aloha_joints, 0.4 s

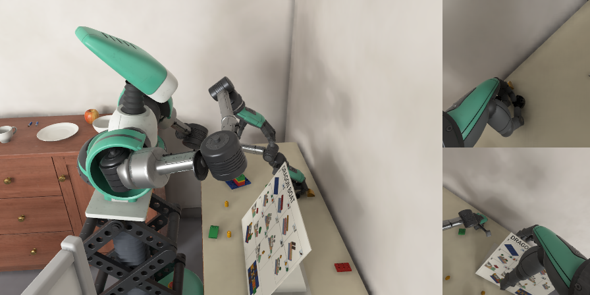R joints 114 21 -83 114 -108 97 -90, 428 40 1074, 0 0 -100, 100 0 0, 96, tips 15 -12 123, 21 106 124, 4 106 125, -13 107 122, -28 104 102. L joints 41 28 -38 78 26 -56 23, 623 192 725, 1 0 -100, -99 11 -1, 4, tips 18 -33 107, 18 -61 107, 6 -43 75, -10 -40 67, -21 -39 60. Torso joints 228. Base. Camera 305 -1079 1700, 1 87 -50, 100 -2 -2
[0.712, 0.488, -0.657, 1.360, 0.454, -0.983, 0.407, 0.05, 0.018, -0.033, 0.107, 0.018, -0.061, 0.107, 0.006, -0.043, 0.075, -0.010, -0.040, 0.067, -0.021, -0.039, 0.060, 1.995, 0.373, -1.444, 1.989, -1.885, 1.699, -1.570, 1.00, 0.015, -0.012, 0.123, 0.021, 0.106, 0.124, 0.004, 0.106, 0.125, -0.013, 0.107, 0.122, -0.028, 0.104, 0.102, 0.228, 0.000, 0.000, 0.000]

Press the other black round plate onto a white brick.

[0.676, 0.529, -0.644, 1.408, 0.471, -0.993, 0.407, 0.05, 0.018, -0.032, 0.106, 0.018, -0.062, 0.109, 0.005, -0.043, 0.074, -0.010, -0.040, 0.067, -0.021, -0.038, 0.060, 1.995, 0.371, -1.445, 1.986, -1.885, 1.699, -1.571, 1.00, 0.015, -0.012, 0.123, 0.021, 0.106, 0.124, 0.004, 0.106, 0.125, -0.013, 0.107, 0.122, -0.028, 0.104, 0.102, 0.228, 0.000, 0.000, 0.000]
